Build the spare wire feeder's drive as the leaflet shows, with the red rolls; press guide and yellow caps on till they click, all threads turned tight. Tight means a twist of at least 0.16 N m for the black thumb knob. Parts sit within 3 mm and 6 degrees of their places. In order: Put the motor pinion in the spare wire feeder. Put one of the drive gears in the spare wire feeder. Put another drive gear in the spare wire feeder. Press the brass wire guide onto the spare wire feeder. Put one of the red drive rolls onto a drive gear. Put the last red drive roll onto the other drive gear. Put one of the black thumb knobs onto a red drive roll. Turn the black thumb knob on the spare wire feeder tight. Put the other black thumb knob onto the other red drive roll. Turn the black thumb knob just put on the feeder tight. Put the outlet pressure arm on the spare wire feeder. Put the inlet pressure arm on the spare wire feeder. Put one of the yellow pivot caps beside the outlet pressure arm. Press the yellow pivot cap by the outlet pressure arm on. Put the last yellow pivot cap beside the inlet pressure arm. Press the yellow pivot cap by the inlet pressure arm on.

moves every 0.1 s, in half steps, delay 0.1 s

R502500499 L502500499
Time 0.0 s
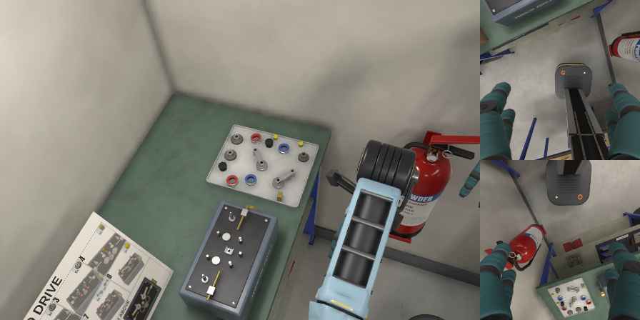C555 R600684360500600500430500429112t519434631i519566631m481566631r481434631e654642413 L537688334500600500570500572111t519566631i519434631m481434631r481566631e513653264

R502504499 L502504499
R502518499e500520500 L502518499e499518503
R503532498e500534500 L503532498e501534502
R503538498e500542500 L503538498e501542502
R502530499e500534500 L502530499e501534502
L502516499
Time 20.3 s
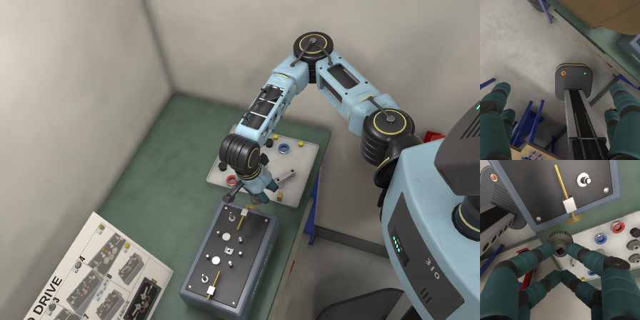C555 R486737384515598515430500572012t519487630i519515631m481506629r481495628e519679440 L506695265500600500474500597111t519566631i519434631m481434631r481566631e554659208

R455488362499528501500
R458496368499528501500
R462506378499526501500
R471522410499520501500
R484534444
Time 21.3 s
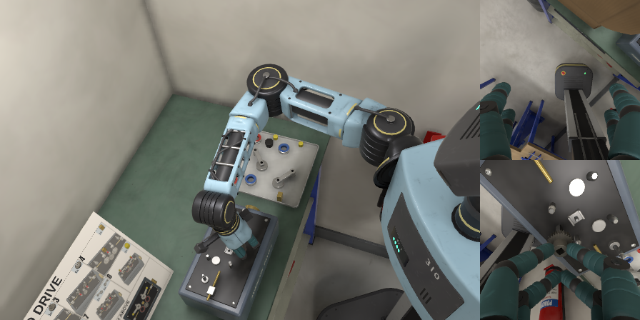C555 R477741356518598512447500585012t519487630i519515631m481506629r481495628e498680419 L506694264500600500474500597111t519566631i519434631m481434631r481566631e554659208

hold
hold
R503500497499504501500
R503504497499508501500
R503508497
R501510499
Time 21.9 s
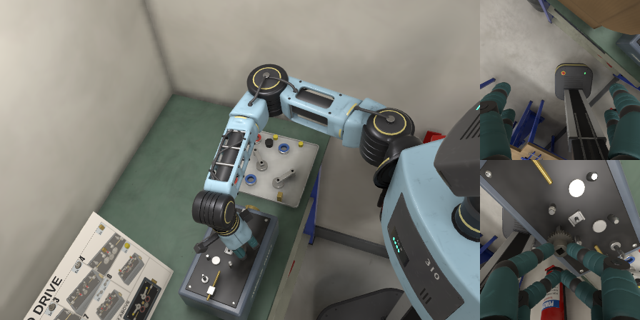C555 R477742356518598511449500586012t519487630i519515631m481506629r481495628e498680420 L506695264500600500474500597111t519566631i519434631m481434631r481566631e554659208

R501512499
R501512499
R503512500
R503512500
R503512500
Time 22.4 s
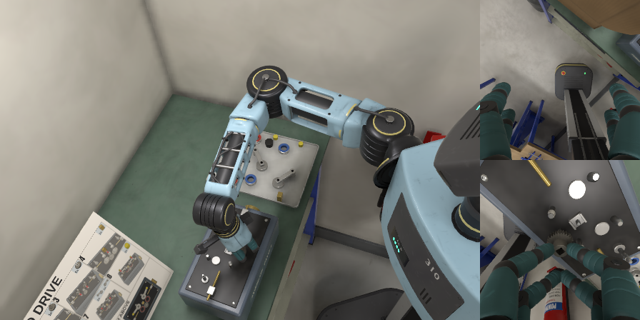C555 R477744356518598510450500587012t519487630i519515631m481506629r481495628e498681419 L506695264500600500474500597111t519566631i519434631m481434631r481566631e554659208

R503514500
R503514500
R503514500
R503512500
R503512500
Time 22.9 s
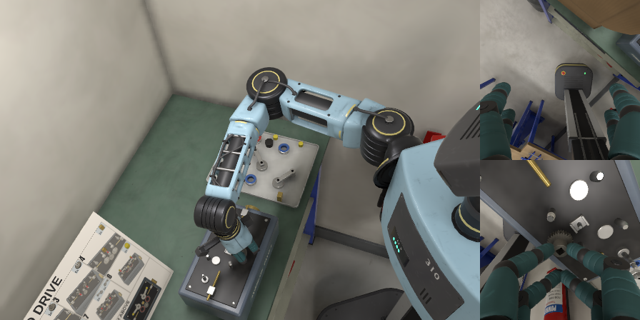C555 R477747356518598510450500587012t519487630i519515631m481506629r481495628e498682419 L506695264500600500474500597111t519566631i519434631m481434631r481566631e554659208

R503512500
R501512501
R501514501e497496497
R503514500e497496497
R501512499e497498497
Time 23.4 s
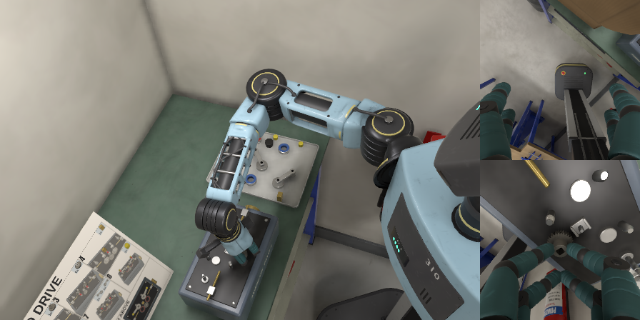C555 R477750356518598510450500586012t519487630i519515631m481506629r481495628e498683419 L506695264500600500474500597111t519566631i519434631m481434631r481566631e554659208

R503510500
R503508500
hold
hold
hold
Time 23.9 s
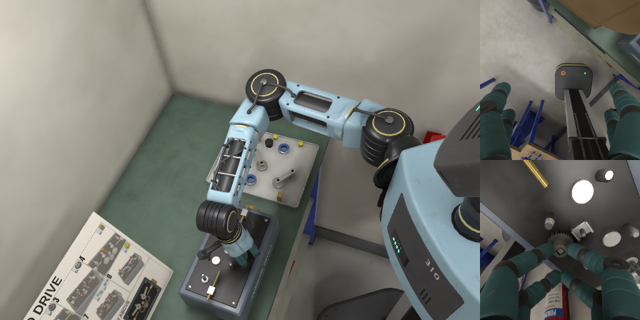C555 R477752356518598510450500587012t519487630i519515631m481506629r481495628e497683419 L506694264500600500474500597111t519566631i519434631m481434631r481566631e554659208

R501502501t500507498i500488496m500493497r500507497
R500504500t500499500i500499500m500500499r500500501
R501502501t500498500i500502500m500502500r500498500
R503498500t500497500i500503500m500503500r500497500
R503494500
R503488500
R503472500i500499500m500505501r500494501
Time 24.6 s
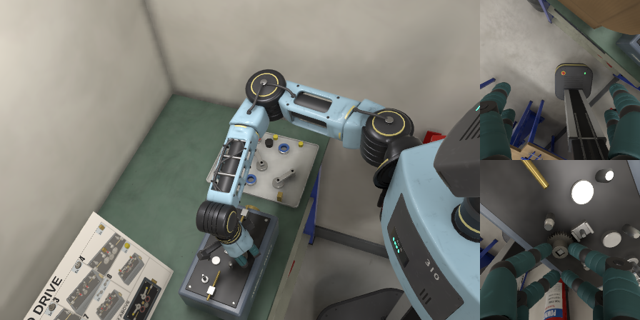C555 R477752356518598510450500586019t519483631i519518631m481510629r481492629e497683419 L506695264500600500474500597111t519566631i519434631m481434631r481566631e554659208

R501456507i500499500m500506501r500492501
R498442537500502503500m500506502r500493502
R495440575498502504500r500495501
R491454609498504507500m500503501r500497501
R491472630497502506500i500501500
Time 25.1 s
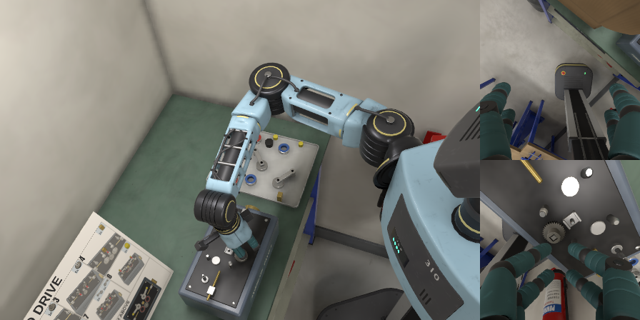C555 R476743362516598510451500587018t519483631i519517631m481516631r481484631e503680426 L506695264500600500474500597111t519566631i519434631m481434631r481566631e554659208

R490488640497502506500
R489496643497502506500r500499500
R489498643498502507500
R490498640498502507500
R491498641498502507500
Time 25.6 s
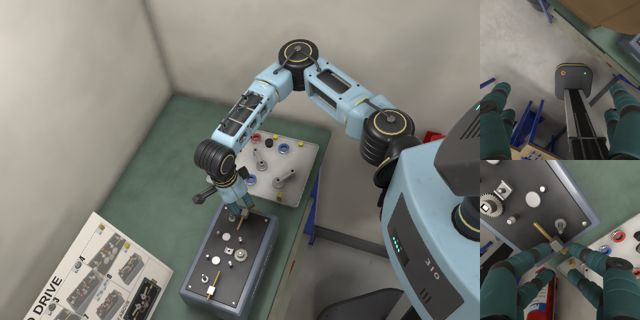C555 R473741389512599506452500588019t519483631i519518631m481517631r481483631e522679441 L506694265500600500474500597111t519566631i519434631m481434631r481566631e554659208

R491500641498502507500
R489504643498502507500
R490510640498502507500
R490524637498504507500
R491538633
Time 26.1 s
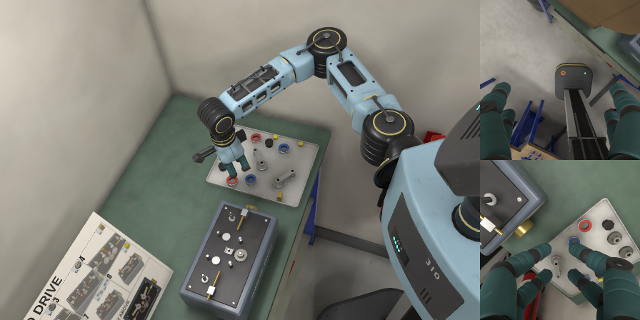C555 R470742416508600503453501588019t519483631i519518631m481517631r481482631e536679447 L506694265500600500474500597111t519566631i519434631m481434631r481566631e554659208

R490556626498502507500
R490570620500502508500
R491580614500502508500
R492588607500502508500
R493590596500502508500
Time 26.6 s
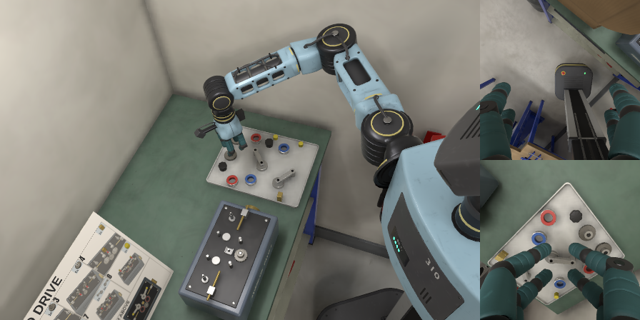C555 R468754440504600501455501589019t519483631i519518631m481517631r481482631e539679447 L506694265500600500474500597111t519566631i519434631m481434631r481566631e554659208

R495592580500502508500
R498582554
R502568528
R501544507
hold
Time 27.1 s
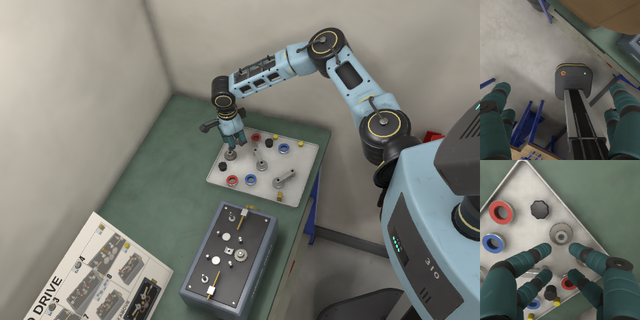C555 R467770453501600500456500590019t519483631i519518631m481517631r481482631e534681446 L506694265500600500474500597111t519566631i519434631m481434631r481566631e554659208

hold
hold
hold
R501508499499500501500
R501518499
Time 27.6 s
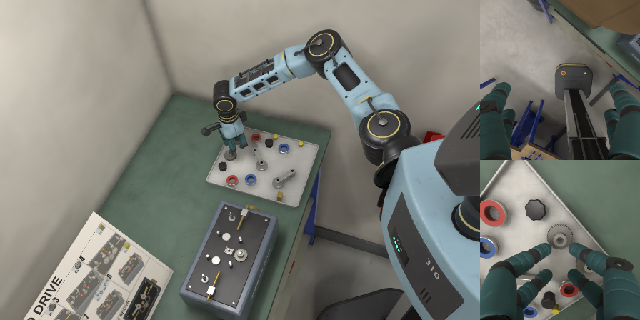C555 R466772453500600501456499590019t519483631i519518631m481517631r481482631e534681446 L506694265500600500474500597111t519566631i519434631m481434631r481566631e554659208

R501526499
R501530499
R501528499
R503524500
R503516500
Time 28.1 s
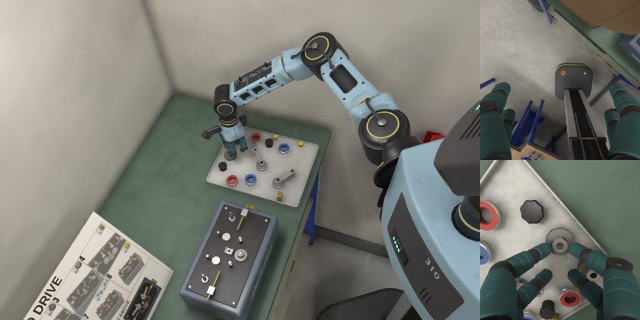C555 R466777453500600500456500590019t519483631i519518631m481517631r481482631e532682445 L506694265500600500474500597111t519566631i519434631m481434631r481566631e554659208

R501510499
hold
hold
R501500499
hold
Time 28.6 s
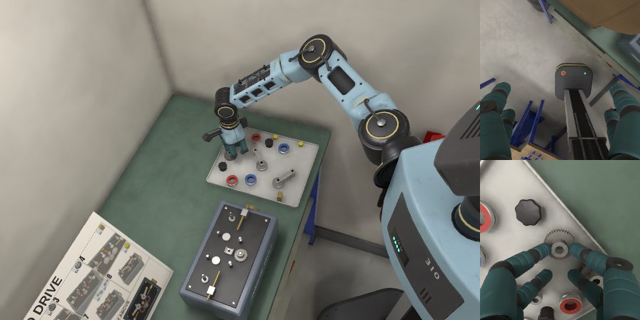C555 R466779453500600500456500590020t519482631i519518631m481517631r481482631e530683445 L506694265500600500474500597111t519566631i519434631m481434631r481566631e554659208

hold
Rt500504500i500495500m500495500r500504500
hold
Rt500502500i500495500r500504500
Rt500499500i500501500m500496500r500504500
Rt500503499i500495498m500497499r500503499
Rt500509497i500487495m500489496r500510496
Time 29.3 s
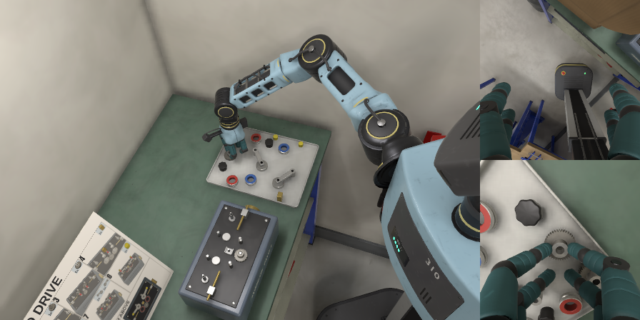C555 R466779453500600500456500590017t519483631i519517632m481512631r481487631e530683445 L506694265500600500474500597111t519566631i519434631m481434631r481566631e554659208

Rt500515494i500479490m500483491r500517491
Rt500516493i500477489m500482490r500518490
Ri500477489m500486492r500514492
Rr500514493
hold
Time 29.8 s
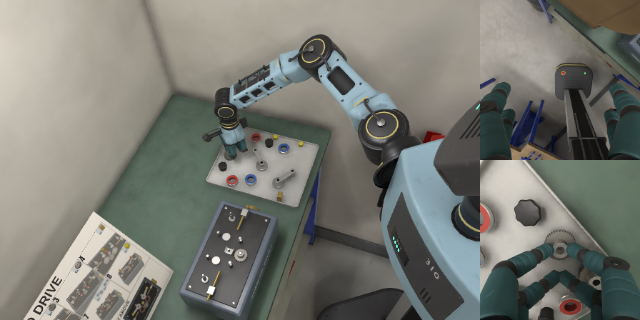C555 R466780453500600500456500590013t519486630i519515631m481505628r481494628e530683445 L506694265500600500474500597111t519566631i519434631m481434631r481566631e554659208

hold
R504474499
R503448494
R505416476499496501500
R509400451500492500500
R512396421500488500500
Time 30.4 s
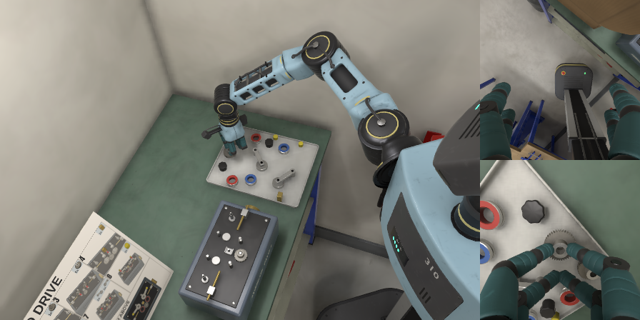C555 R466774452500600500456500590013t519486630i519515631m481505628r481494628e533681446 L506694265500600500474500597111t519566631i519434631m481434631r481566631e554659208

R513402401500486500500
R515412389500486500500
R515418383499486499500
R517422379499488499500
R518422378499488499500
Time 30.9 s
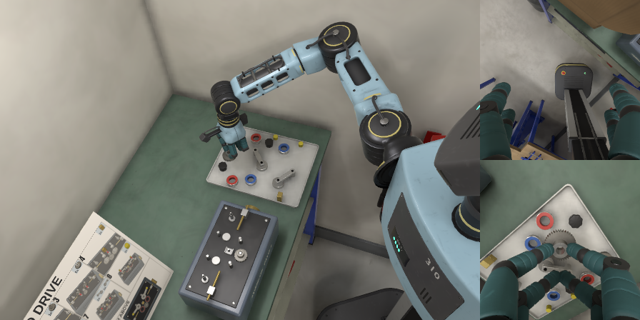C555 R469754432499600500447499585012t519486630i519515631m481505628r481494628e541677448 L506695265500600500474500597111t519566631i519434631m481434631r481566631e554659208

R517428373499488499500
R517434371499486499500
R519446366499486499500
R517458362499486499500
R519470361499486499500
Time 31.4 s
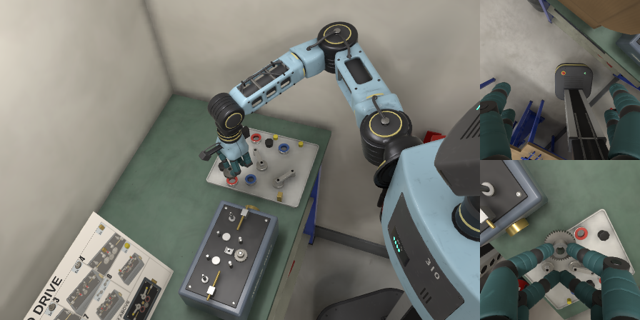C555 R471742411499600500441499581012t519486630i519515631m481505628r481494628e538677447 L506694265500600500474500597111t519566631i519434631m481434631r481566631e554659208

R519480358499486499500
R521486357499486499500
R521490357500486500500e407510458 Le501500499
R519496364500488500500
R517506376499488501500
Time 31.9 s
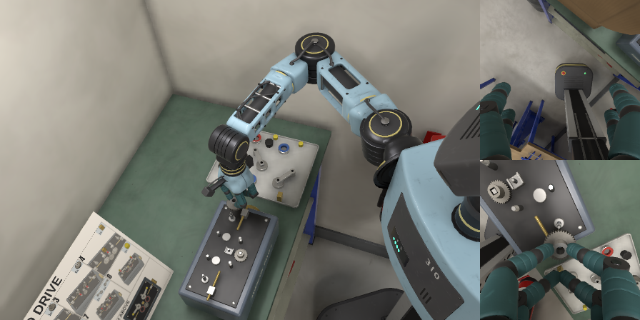C555 R475738380500600500433500574012t519486630i519515631m481505628r481494628e520680440 L506695265500600500474500597111t519566631i519434631m481434631r481566631e554659208

R512520410
R510532445497494500500
R507530478
R505518493
hold
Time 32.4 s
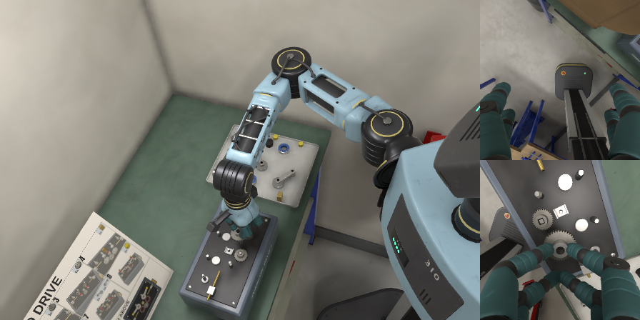C555 R477742366500600500430500571012t519486630i519515631m481505628r481494628e512682434 L506695264500600500474500597111t519566631i519434631m481434631r481566631e554659208

hold
hold
hold
R501502499
R501504499
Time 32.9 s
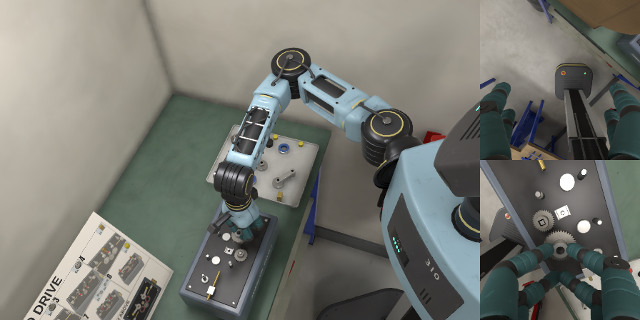C555 R477743366500600499430500571012t519486630i519515631m481505628r481494628e512682434 L506695264500600500474500597111t519566631i519434631m481434631r481566631e554659208

R503510500
R503512500
R503514500
R503514500
R501514499
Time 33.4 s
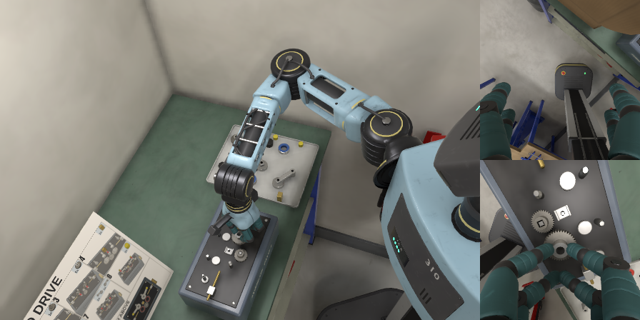C555 R477746366500600500430500571012t519486630i519515631m481505628r481494628e512683434 L506695264500600500474500597111t519566631i519434631m481434631r481566631e554659208

R501512499
R501510499
R503508500
R503506500
hold
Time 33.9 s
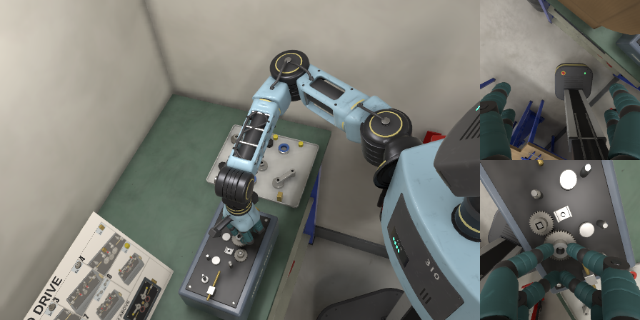C555 R477748366500600499430500571012t519486630i519515631m481505628r481494628e512684434 L506695264500600500474500597111t519566631i519434631m481434631r481566631e554659208

R503502500
R506500500
R503500500
R501500501
R499502499
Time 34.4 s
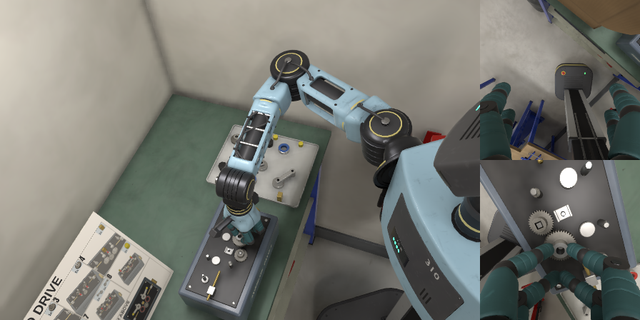C555 R477748366500600499430500571012t519486630i519515631m481505628r481494628e512684434 L506695264500600500474500597111t519566631i519434631m481434631r481566631e554659208

R500502497
R502504496
R503508500
R503512500
R503512500
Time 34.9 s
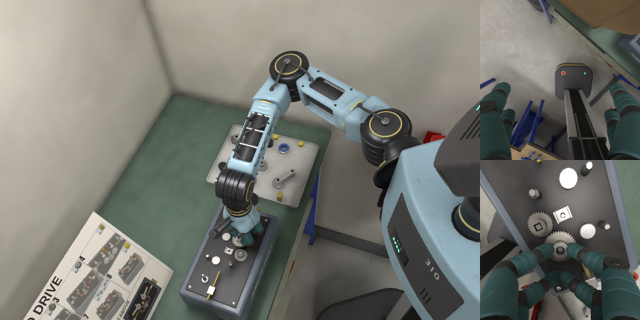C555 R477750366500600499430500571012t519486630i519515631m481505628r481494628e511684434 L506694264500600500474500597111t519566631i519434631m481434631r481566631e554659208

R503514500
R503514500
R503514500
R503514500
hold
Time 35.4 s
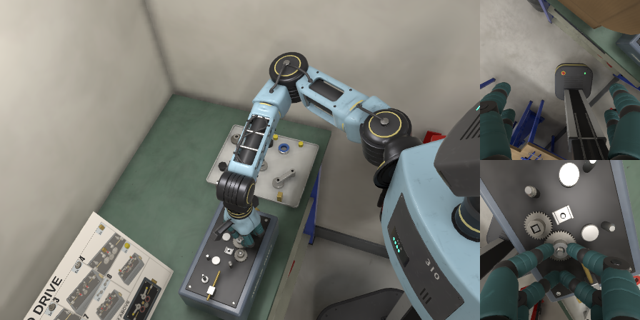C555 R477753366500600500429500571012t519486630i519515631m481505628r481494628e511685434 L506695264500600500474500597111t519566631i519434631m481434631r481566631e554659208

Rt500514495i500476489
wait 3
R501504499t500508497i500486495m500492496r500508496
Rt500501500i500499500m500499500r500501500
R501502499t500498500i500502500m500502500r500498500
R501500499t500497500i500503500m500503500r500497500
R503498500t500497500
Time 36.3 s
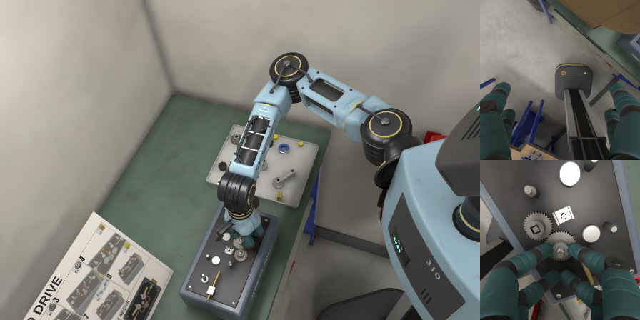C555 R477753366499600499430500571016t519484631i519517631m481507628r481492628e511685434 L506694264500600500474500597111t519566631i519434631m481434631r481566631e554659208

R503492500i500502500
R503474500
R501454507501496499500m500504500r500497500
R500440541503490497500i500499500m500506502r500495502
R496440579504482496500i500499500m500507502r500494502
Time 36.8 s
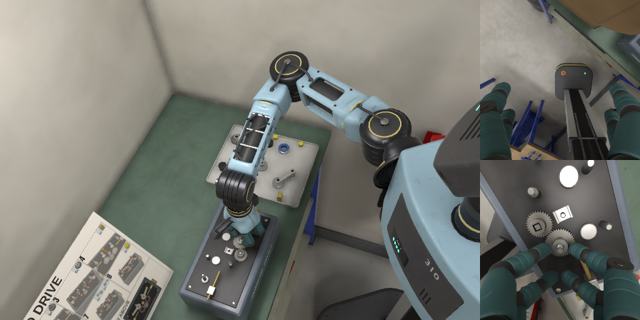C555 R477748367500600500428500570020t519482631i519518631m481511629r481489629e512684435 L506695264500600500474500597111t519566631i519434631m481434631r481566631e554659208

R493456614506478495500m500506502r500494502
R491474636506476495500
R492490645509478495500m500503501r500497501
R492496648509478495500i500501500
R492498648509478495500
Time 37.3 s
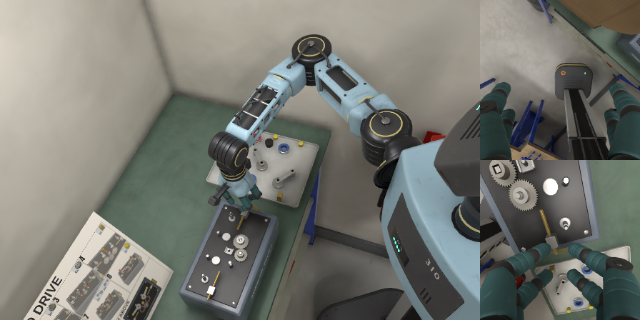C555 R475742392503600504419500558019t519482631i519518631m481517631r481483631e527680444 L506694265500600500474500597111t519566631i519434631m481434631r481566631e554659208

R492498648507478496500
R492498648507478496500
R492500648509478498500
R492502648510478496500e541498509 Le499498501
R491506647510478496500
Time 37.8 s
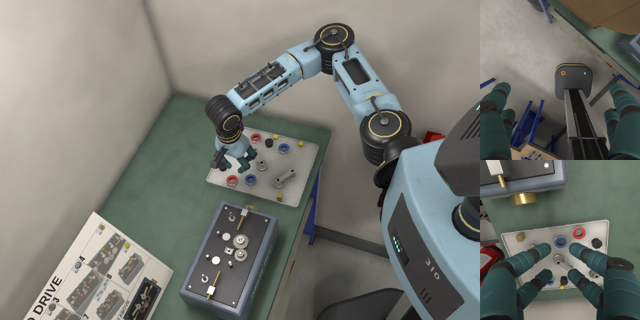C555 R472743421505600508411500546020t519482631i519518631m481517631r481482631e539677447 L506694265500600500474500597111t519566631i519434631m481434631r481566631e554659208

R491516644509478498500
R492530643509476498500
R494546638509476498500
R494560633510476499500
R494572627510478499500
